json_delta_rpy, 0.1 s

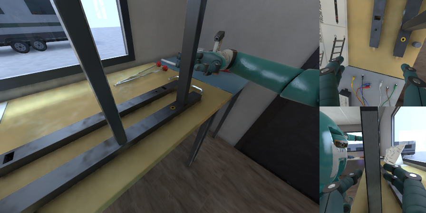R 350 -309 155, 6 99 13, 100 -6 -1, 48, tips 0 -33 146, 12 32 147, -12 32 146. L 430 478 161, 20 7 -98, -97 -8 -21, 126, tips 0 75 145, 12 -74 147, -12 -74 147. Base. Head -40 40. Camera 172 -55 253, 59 -49 -64, -64 -77 0

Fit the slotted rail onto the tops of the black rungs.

{"right": {"position": {"x": 1.2, "y": -12.4, "z": -0.5}, "rotation": {"roll": -1.2, "pitch": 0.0, "yaw": 0.0}, "grip": 0.44, "thumb": {"thumb_x": 0.0, "thumb_y": -2.5, "thumb_z": 0.0}, "index": {"index_x": 0.0, "index_y": 2.4, "index_z": 0.0}, "middle": {"middle_x": 0.0, "middle_y": 2.4, "middle_z": 0.0}}, "left": {"position": {"x": 10.5, "y": -9.5, "z": -14.4}, "rotation": {"roll": 0.2, "pitch": 1.5, "yaw": -0.8}, "grip": 0.86, "thumb": {"thumb_x": 0.0, "thumb_y": -2.7, "thumb_z": 0.1}, "index": {"index_x": 0.0, "index_y": 1.8, "index_z": 0.1}, "middle": {"middle_x": 0.0, "middle_y": 2.7, "middle_z": 0.1}}}
